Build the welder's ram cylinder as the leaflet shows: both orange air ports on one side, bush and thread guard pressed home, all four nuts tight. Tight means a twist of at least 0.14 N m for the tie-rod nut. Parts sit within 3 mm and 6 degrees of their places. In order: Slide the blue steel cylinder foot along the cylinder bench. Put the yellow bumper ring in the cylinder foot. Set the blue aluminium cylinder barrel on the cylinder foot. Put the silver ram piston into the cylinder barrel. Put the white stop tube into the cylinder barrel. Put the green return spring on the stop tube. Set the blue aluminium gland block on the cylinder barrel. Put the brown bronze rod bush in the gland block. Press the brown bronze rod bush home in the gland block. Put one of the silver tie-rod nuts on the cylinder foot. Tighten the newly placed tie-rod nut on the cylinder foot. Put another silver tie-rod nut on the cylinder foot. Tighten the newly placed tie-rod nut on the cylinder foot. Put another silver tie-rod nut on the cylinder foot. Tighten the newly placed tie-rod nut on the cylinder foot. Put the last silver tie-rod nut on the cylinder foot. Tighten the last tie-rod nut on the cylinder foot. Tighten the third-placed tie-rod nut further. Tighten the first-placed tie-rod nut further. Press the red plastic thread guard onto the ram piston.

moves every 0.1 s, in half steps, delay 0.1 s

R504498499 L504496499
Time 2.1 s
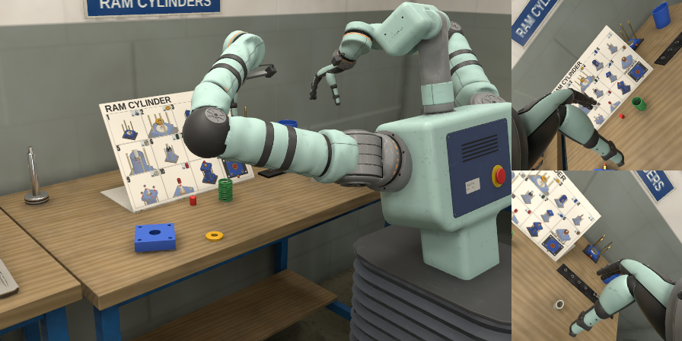C519 R549578629500600500438500578080t513490603i518589604m503589605e635535638 L481579567500600500562500422081t513510603i518411604m503410605e480563481

B502503500
R502496500 B507511502
L498500498 B513522503
B518533504
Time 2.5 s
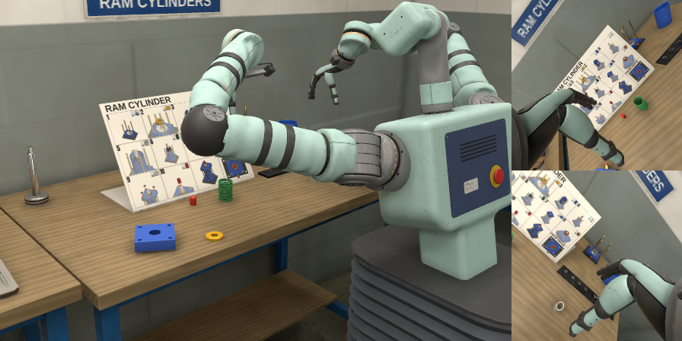C519 R545578628499600500437500578080t513490603i518589604m503589605e628535637 L477578567500600500563500422081t513510603i518411604m503410605e475563480

B523542506
R493498493 B528549507
B530553507
B530554507
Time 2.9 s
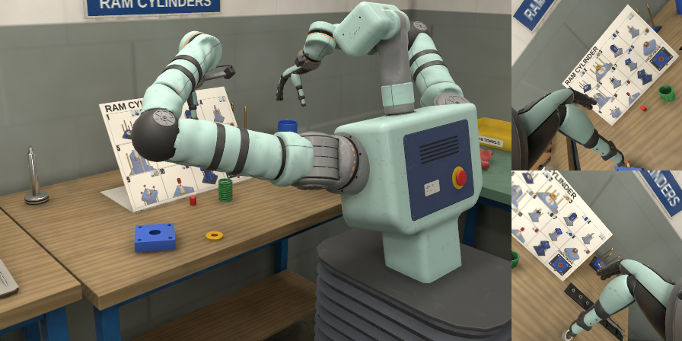C519 R517578623500600500436500577080t513490603i518589604m503589605e602535633 L451579560500600500564500423081t513510603i518411604m503410605e452563474

B530553507
B528549506
B525544506
B521536505
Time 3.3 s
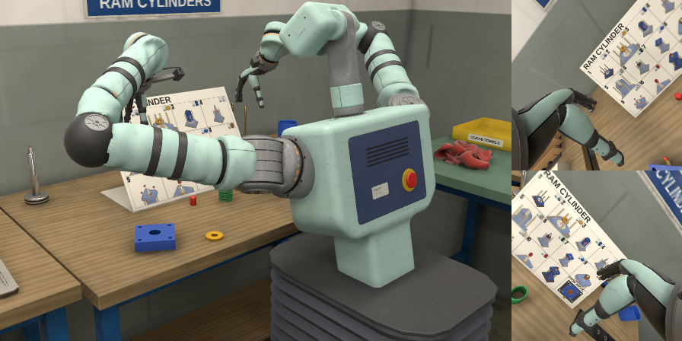C519 R490578616501600500434500575080t513490603i518589604m503589605e576535629 L425580552501600500566499425081t513510603i518411604m503410605e429563466

B515526504
B508515502
hold
hold
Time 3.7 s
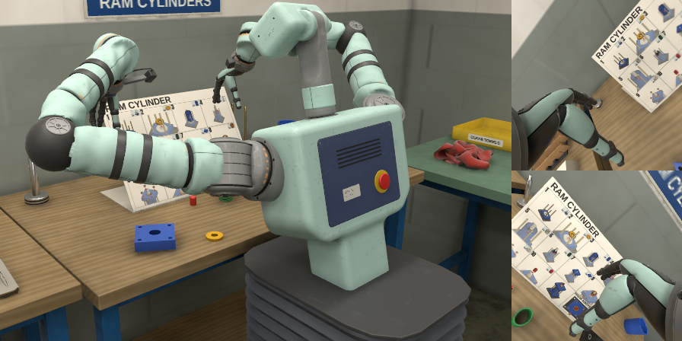C519 R481578614501600500434500575080t513490603i518589604m503589605e567535628 L416580549501600500566500425081t513510603i518411604m503410605e420563464

hold
hold
hold
hold
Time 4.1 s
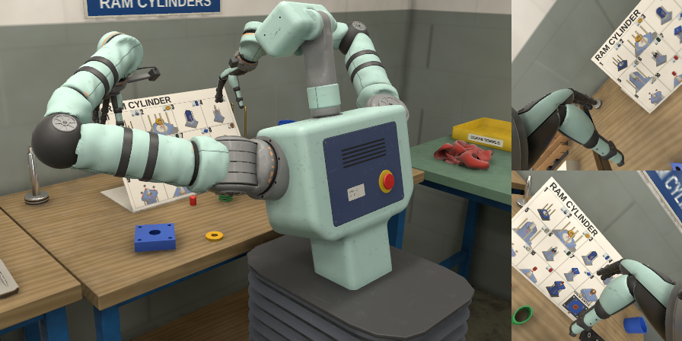C519 R482578614500600500434500575080t513490603i518589604m503589605e566535627 L417579550500600500566500425081t513510603i518411604m503410605e420563464

hold
L506494499
hold
hold
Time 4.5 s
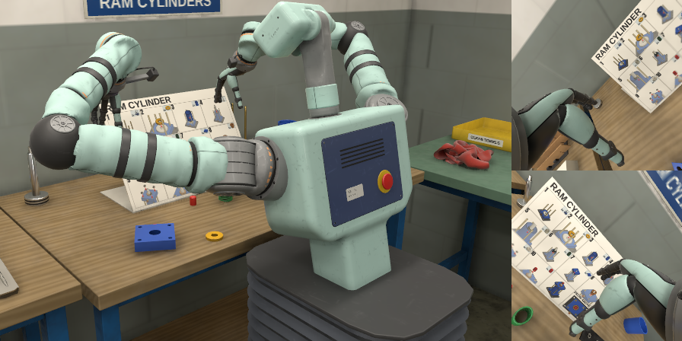C519 R482578614500600500434500575080t513490603i518589604m503589605e566535627 L417579550500600500566500425081t513510603i518411604m503410605e420563464

R507498519499502504500t500504501i500496501m500496500 L501498480500496500500
R510498545499506506500t500510501i500490501m500490500 L500498456500492500500
R517496568497510510500t500511501i500488501m500488500 L501496433500488500500
R523496586496512515500t500513500i500488500m500488500 L501494415500484500500
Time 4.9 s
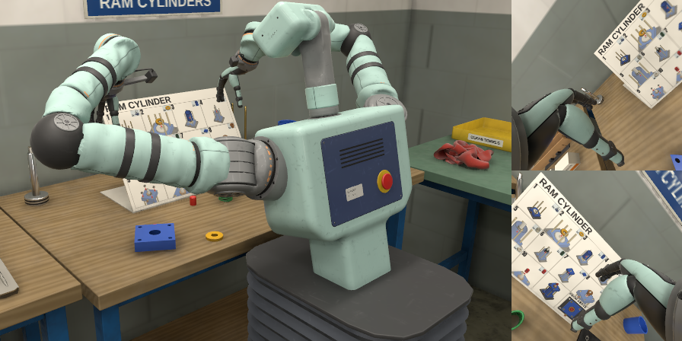C519 R483578623495600498437498578070t513498605i518580606m503581605e572538630 L416580541500600500570500429081t513510603i518411604m503410605e427558453

R527498601496516517500t500511500i500489500m500488500 L500494407500482500500
R527498613496516519500t500511500i500489500m500488500 L499496403500482500500
R525500616496516519500t500512500i500489500m500488500 L497496402498480500500e612462433
R523500616496518519500t500505500i500498500m500499500 L495496402498480500500e594490445
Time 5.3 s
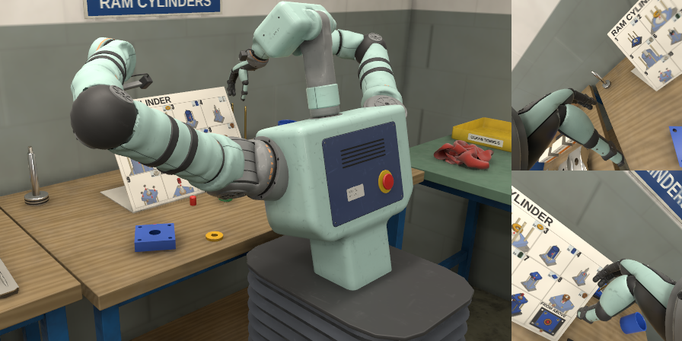C519 R488578647482598496447494585043t513511605i518566606m503567605e583546634 L416579520500600500580500439081t513510603i518411604m503410605e453544433

R521498616496518519500t501516498i500491499m500496499 L494498404500482498500e574516450
R523496614496516519500t500501500i500497500m500497500 L496496410500482498500e553534455
R525498612497516521500t500504499i500495499m500497499 L498496426498486500500e532538468
R525498614497518521500t501515496i500488497m500492498 L499498446496490501500e517530480
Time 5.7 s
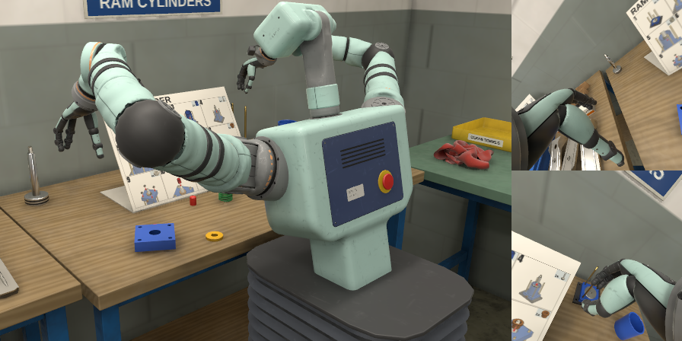C519 R492578673468595495460491591031t513518604i518561605m503563605e588552636 L415579501500600501587501450081t513510603i518411604m503410605e468551423

R523500616496518519500t500499500i500501500m500499500 L500498472e503516492
R523502614496518519500m500500501
R522514610497518523500
R521534602497520525500
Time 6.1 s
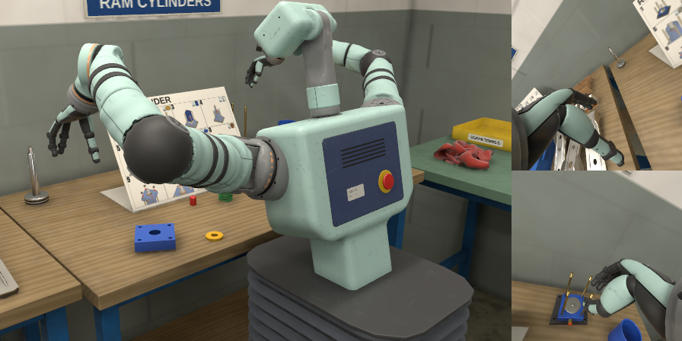C519 R497580699454589496473490596029t513519604i518561605m503562605e586558638 L415579498500600500588500452081t513510603i518411604m503410605e469553422

R518566576493520523500
R512594547489518524500
R505608522489516524500
R503610506491514521500
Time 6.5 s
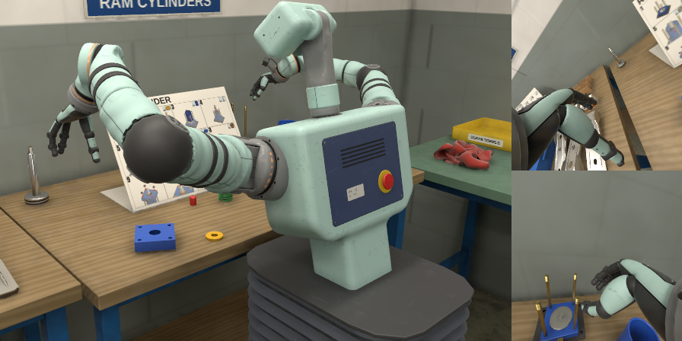C519 R499599711439579497488494599031t513518604i518562605m503562605e586569641 L415579498500600500588500452081t513510603i518411604m503410605e469553422

R502600498492512517500
R503584496492510513500
R501562496493508511500
R502540498497506506500
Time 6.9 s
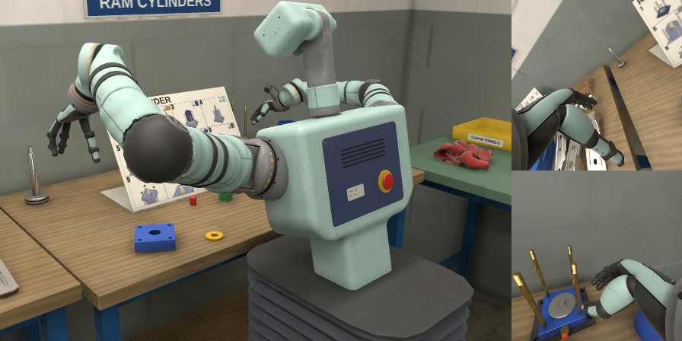C519 R499618711430572498496500600031t513518604i518562605m503562605e588579641 L415579498500600500588500452081t513510603i518411604m503410605e469553422

R502518498
R502502498500500502500
hold
R502496498500500500500
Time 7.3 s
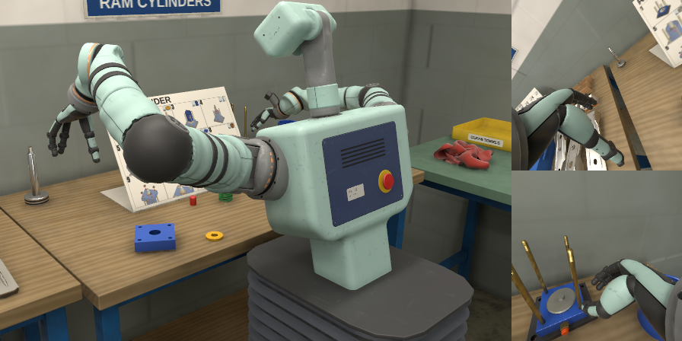C519 R499621711429571498497500600031t513518604i518562605m503562605e588580641 L415579498500600500588500452081t513510603i518411604m503410605e469553422

hold
hold
R499494496 L502496498
R501492496 L501494496
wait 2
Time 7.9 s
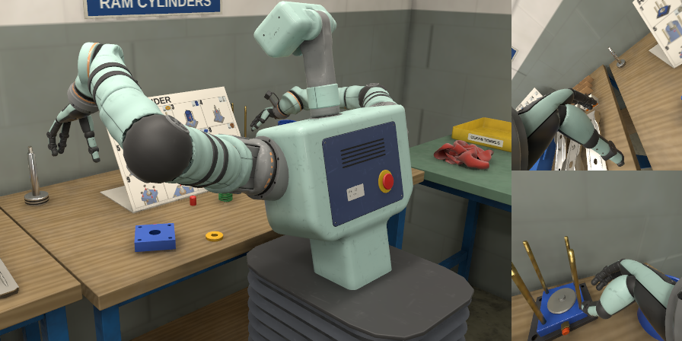C519 R499620711429571498497500600031t513518604i518562605m503562605e588580641 L415579497500600499588500452081t513510603i518411604m503410605e469553422

hold
hold
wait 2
R490506497
R479516497
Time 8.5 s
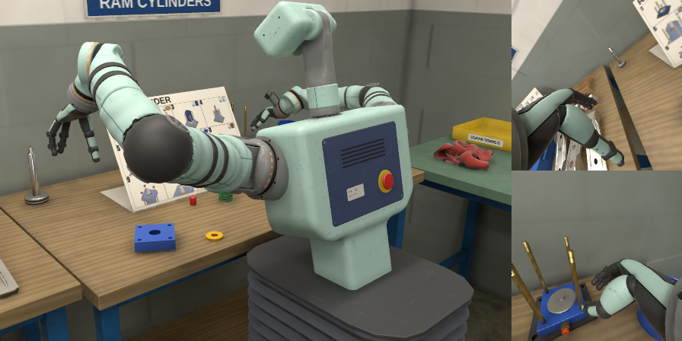C519 R498621711429571498497500600031t513518604i518562605m503562605e587580641 L415579497500600500588500452081t513510603i518411604m503410605e469553422

R477518497
R477518495
R481516496
R483514496
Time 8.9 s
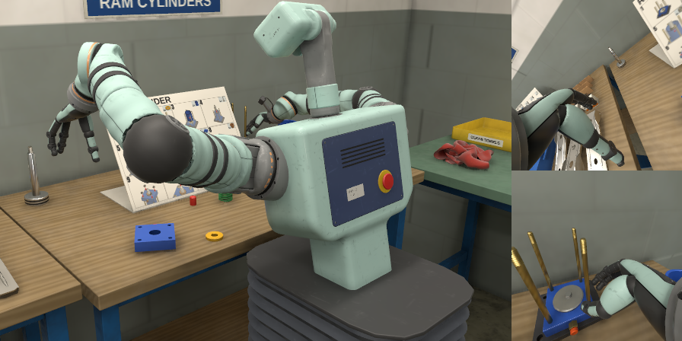C519 R493625710429571498497500600031t513518604i518562605m503562605e582583642 L415579497500600499588500452081t513510603i518411604m503410605e469553422

R486512498
R488510498
R492506497
hold
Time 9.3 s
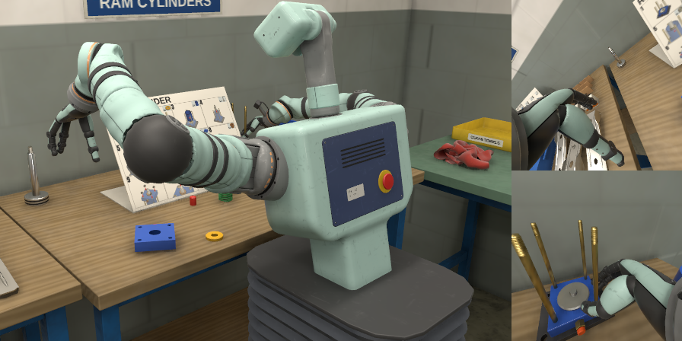C519 R490628710429571498497500600031t513518604i518562605m503562605e579585642 L415579497500600499588500452081t513510603i518411604m503410605e469553422

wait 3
Rt500502500i500497500m500497500
Rt500504500i500495500m500495500
Rt500504500m500495500
Rt500504500i500495500m500495500
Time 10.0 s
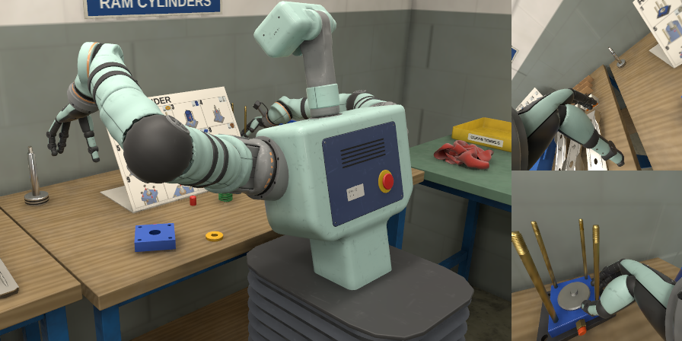C519 R490628710429571498497500600024t513521604i518558605m503558605e579585642 L415579497500600499588500452081t513510603i518411604m503410605e469553422

Rt500503500i500495500m500495500
Rt500503500i500495500m500495500
Rt500503500i500495500m500495500
Rt500503500i500495500m500495500
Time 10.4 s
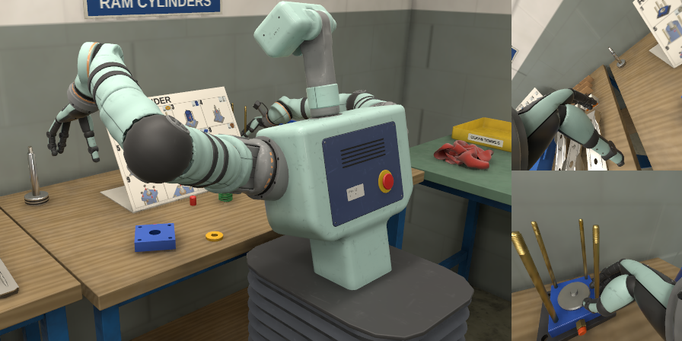C519 R490628710429571498497500600016t513524604i518552605m504552605e579585642 L415579497500600500588500452081t513510603i518411604m503410605e469553422

Rt499503500i500495500m500495500
Rt499504500i500495500m500495500
Rt500504500i500495500
Rt500504500i500494500m500500499
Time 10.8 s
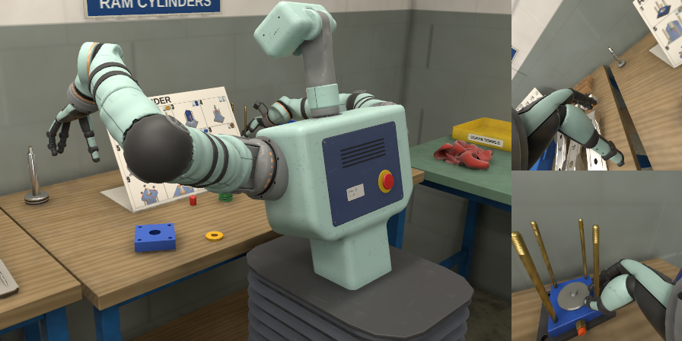C519 R490628710429571498497500600007t513528604i518546606m503548606e579585642 L415579497500600499588500452081t513510603i518411604m503410605e469553422

Rt500504500
Rt500504500
Rt500504500
Rt500504500
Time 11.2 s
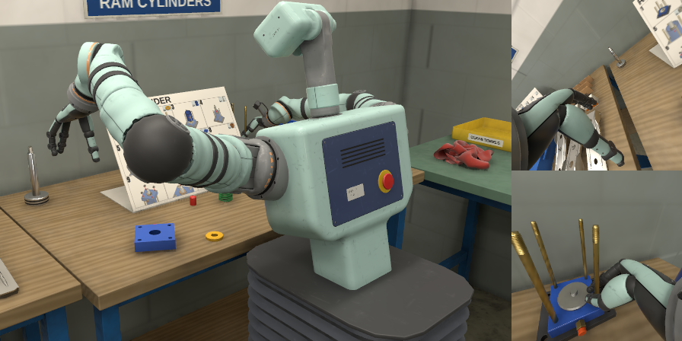C519 R490628710429571498497500600002t513532604i518544606m503549605e579585642 L415579497500600499588500452081t513510603i518411604m503410605e469553422

R503496496t500504500
R505496489t500502499i500495498
R507496479t501512495i499487495m500496498
R512496468t503523488i497478490m500490496
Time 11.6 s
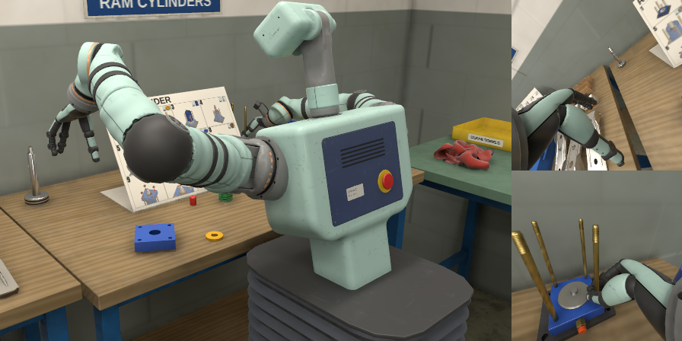C519 R490628709429571498497500600000t513537603i519545606m503551606e581585642 L414579498500600499588500452081t513510603i518411604m503410605e469553422

R517496459t504529482i495472485m501486493
R522494451i494474485m501488494
R529494444t505527483m501489495
R539496442t506524485i496476486
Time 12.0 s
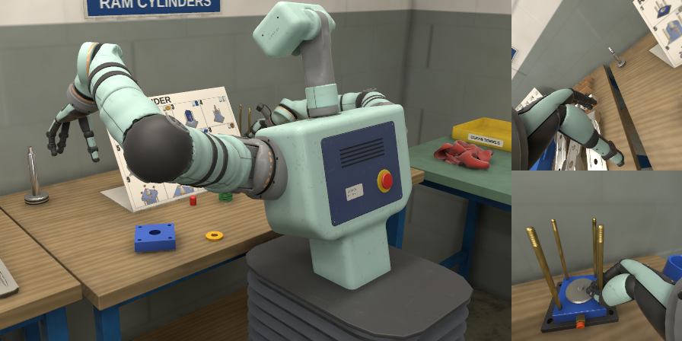C519 R494628700429571498497500600000t511542601i518540605m504545604e590583641 L414579497500600499588500452081t513510603i518411604m503410605e469553421

R543496444
R552496449
R559496456
R567496469
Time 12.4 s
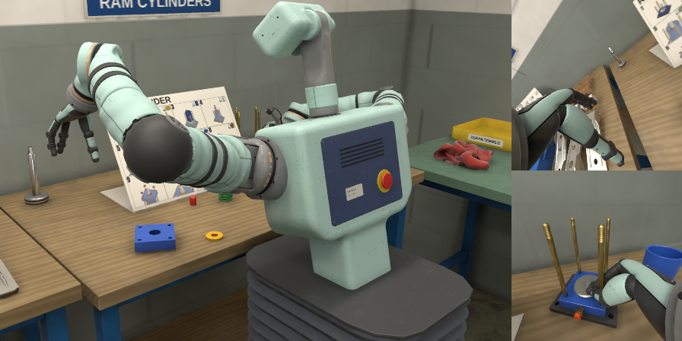C519 R503628690429571498497500600000t511542601i518540605m504545604e602581638 L414579497500600499588499452081t513510603i518411604m503410605e469553421

R573496484 L506496497
R571496501
R568496511i496478487
R561496518t506524484
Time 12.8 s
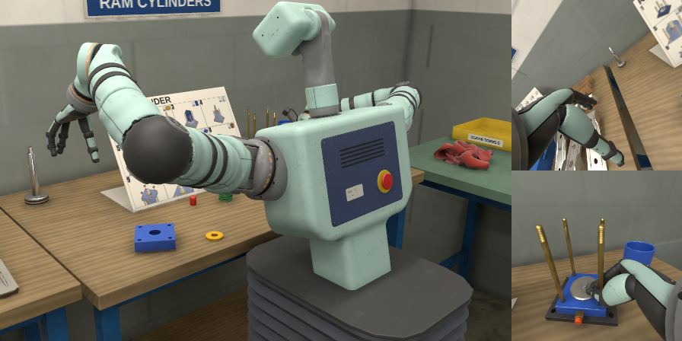C519 R516628689429571498497500600000t511542601i518540605m504545604e612577634 L414579497500600500588500452081t513510603i518411604m503410605e469553421

R553496519
R543496519i496479488
R535496518
R524496511
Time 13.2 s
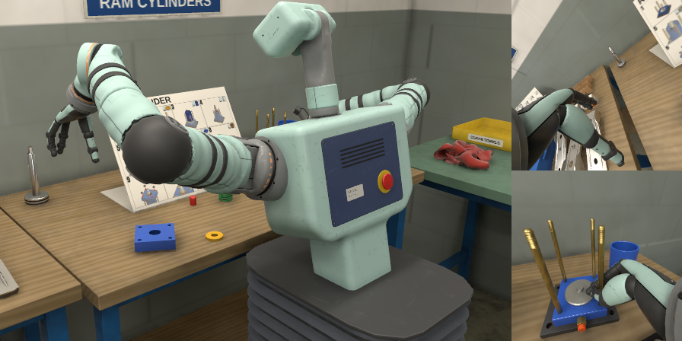C519 R523628692429571498497500600000t511542601i518539605m504544604e615574632 L414579497500600500588500452081t513510603i518411604m503410605e469553422

Rt506526483m500491495
hold
R510496503
Rt504520488i497484491m500494496
Rt501507497i499494498m500498499
Rt500499500i500501500m500501500
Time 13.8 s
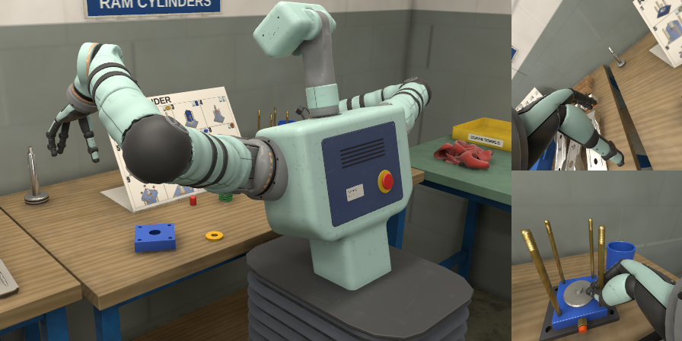C519 R524628692429571498497500600000t511541601i518540605m505545604e615574632 L414579497500600500588500452081t513510603i518411604m503410605e469553422

Rt500499500i500501500m500501500
R510496501t500499500i499500500m500502500
R518486500t500499499i500501500m500502499
R526476501t500495500i500506500m500506500
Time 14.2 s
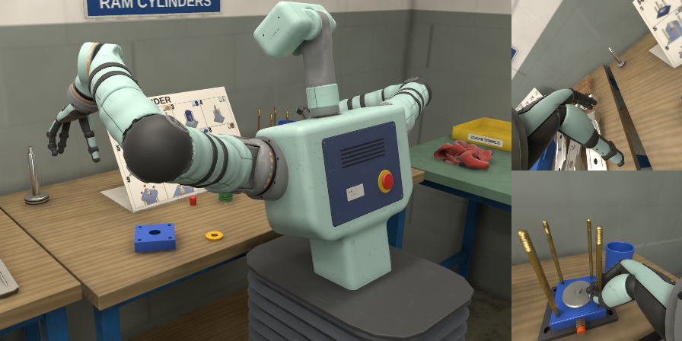C519 R525628693429571498497500600000t511536603i519543606m505547604e616573631 L415579497500600499588500452081t513510603i518411604m503410605e469553422

R532468500t500487500i500513498m499511500
R536466499t500481500i499523497m499518501
R534468500t501481500i499523495m499512501
R526472499t501491501i499511500m499505501
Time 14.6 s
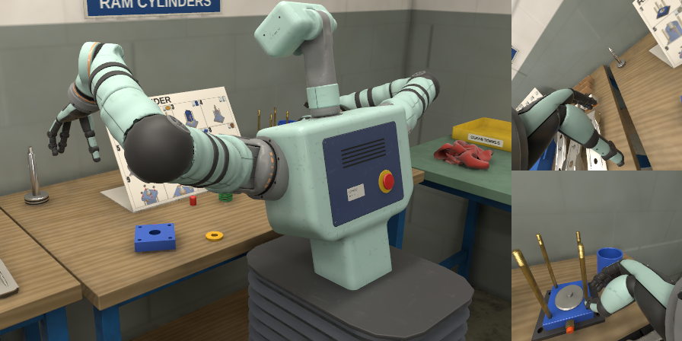C519 R532621693429571498498500600032t512518603i518563603m504563605e620568628 L415579497500600500588500452081t513510603i518411604m503410605e469553422

R514482498t500499501i499500502
Ri500495503m500498500
Rm500499500
Rt500501500
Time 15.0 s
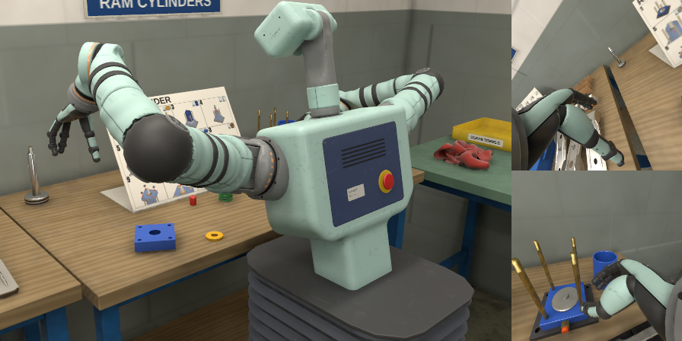C519 R534619693429571498497500600033t512517604i518563605m504562605e621566627 L415579497500600499588500452081t513510603i518411604m503410605e469553422

hold
Rt500497501i499504501m500496498
Rt500489501i498513501m500486489
Rt500480501i496521500m501476472
Rt501477498i496522497m501480465
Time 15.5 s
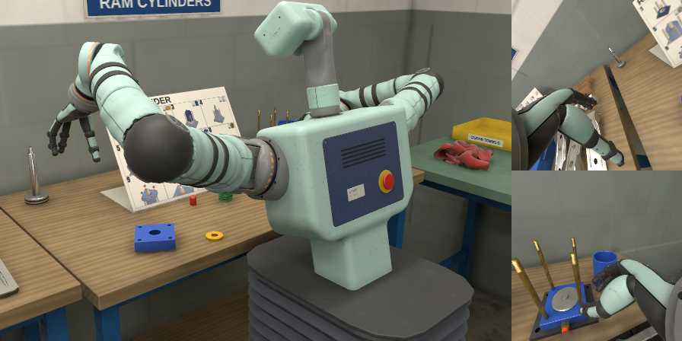C519 R534619693429571498497500600040t512508606i516574607m504547594e621566627 L415579497500600499588500452081t513510603i518411604m503410605e469553422

Rt501482497i497515497m501489470
Rm501498486
Rt500495499m501498494
Rm500500497
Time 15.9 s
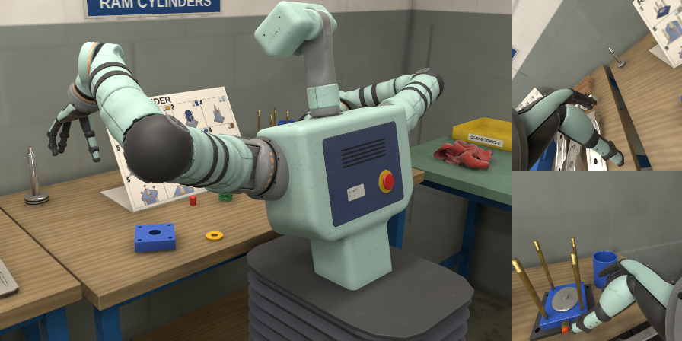C519 R534619693429571498497500600060t513490603i513589604m505537566e621566627 L415579497500600499588500452081t513510603i518411604m503410605e469553422

Rm500500497
hold
R500494498
R500478498
R502456498
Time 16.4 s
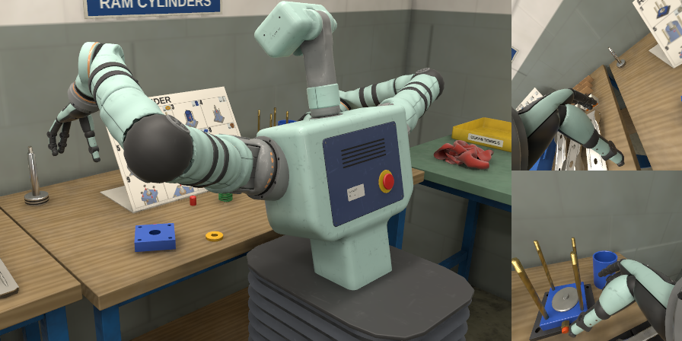C519 R534619693429571498497500600061t513489603i513589604m505537563e621566626 L415579497500600499588500452081t513510603i518411604m503410605e469553422

R502434498
R502416498
R500406498
R502404498
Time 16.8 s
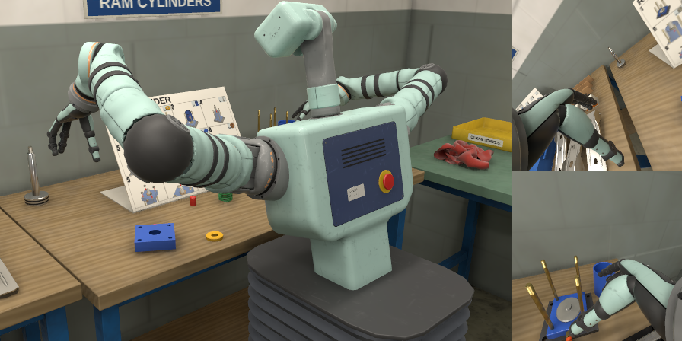C519 R534604693429571498497500600061t513489603i513589604m505537563e623562624 L415579497500600499588500452081t513510603i518411604m503410605e469553422

R500406498
R500412498
R502426500
R502446498
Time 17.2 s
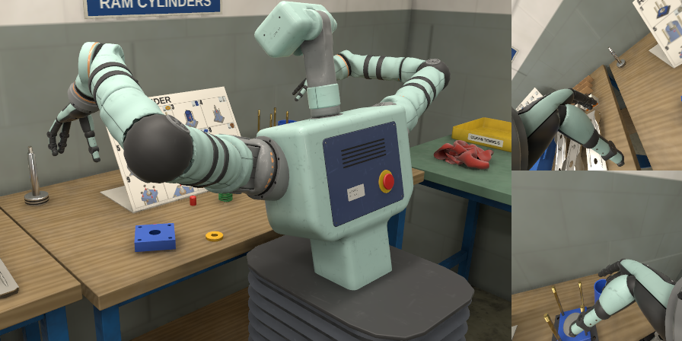C519 R534584693429571498497500600061t513489603i513589604m505537563e623559623 L415579497500600499588500452081t513510603i518411604m503410605e469553422

R502470498
hold
hold
hold
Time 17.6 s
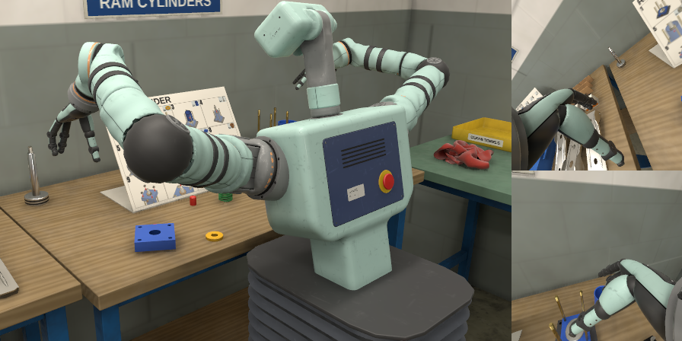C519 R534579693429571498497500600061t513489603i513589604m505537563e622559623 L415579497500600499588500452081t513510603i518411604m503410605e469553422

hold
R502496498 L502496498
R502482498e500490500 L503484496502498500500e514468502
R503462496502500502500e500478500 L503466494e524436501
R505450495e500472502 L503454494502500502500e520420501
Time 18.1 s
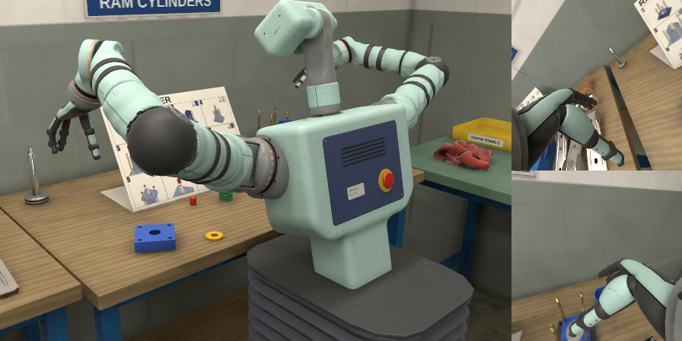C519 R534575693429570499497499600061t513489603i513589604m505537563e623556623 L415575497500600500588500453081t513510603i518411604m503410605e472546422

R503452496e497476506 L503452496e517414504
R500460498e495480509 L502460500500500500500e511414507
R496478503e493488509 L498474502e503430508
R497496504498500498500e493502509 L494490503498500500500e499462508
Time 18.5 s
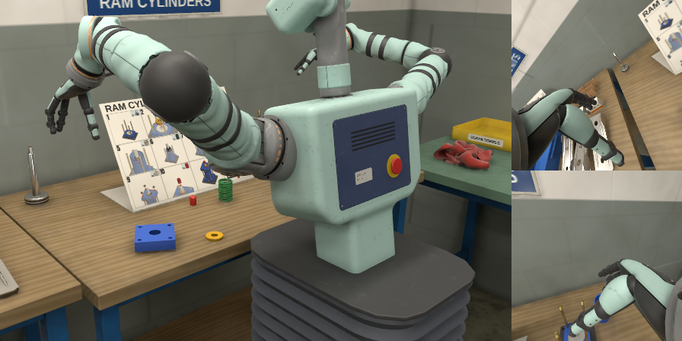C519 R534567693429570498497499600061t513489603i513589604m505537563e623552624 L415567497500600500588500452081t513510603i518411604m503410605e475528422

R498502502 L496500503e499490506
Le500502502
hold
hold
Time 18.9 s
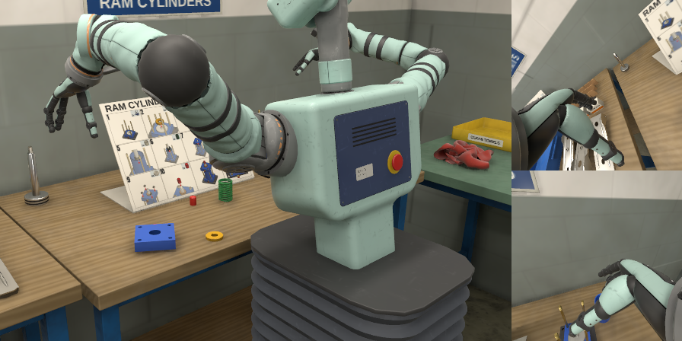C519 R533568693429571498497500600061t513489603i513589604m505537563e622552624 L415567498500600500588500452081t513510603i518411604m503410605e475527423

B500500501
B499500508
B498499520
B497499534
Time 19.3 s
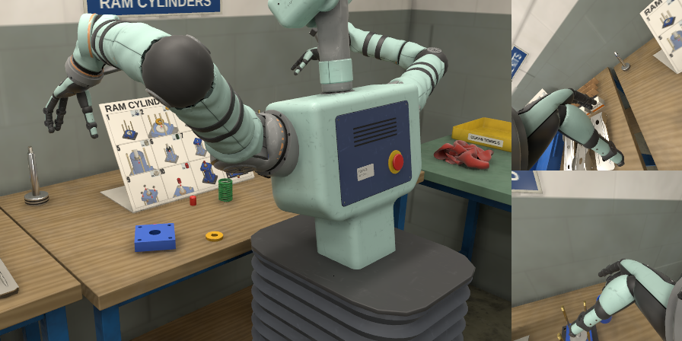C519 R529568692429571496494500600061t513489603i513589604m505537563e619552626 L415567493500600500589500455081t513510603i518411604m503410605e478527421

B496498547
B495498558
B495498565
B494497570
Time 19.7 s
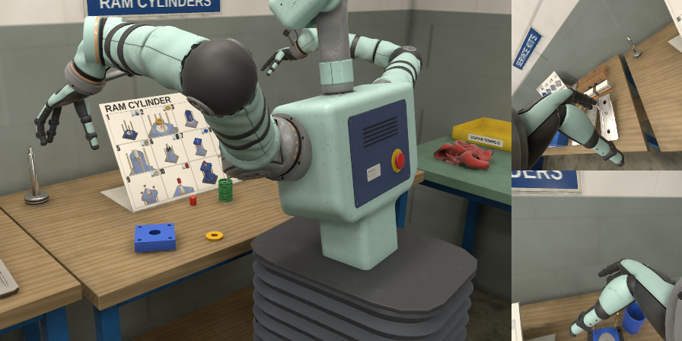C519 R500568685431571484477500597061t513489603i513589604m505537563e600552635 L422567470500600500596500471081t513510603i518411604m503410605e496527409

B494497572
B494497571
B495498566
B495498558
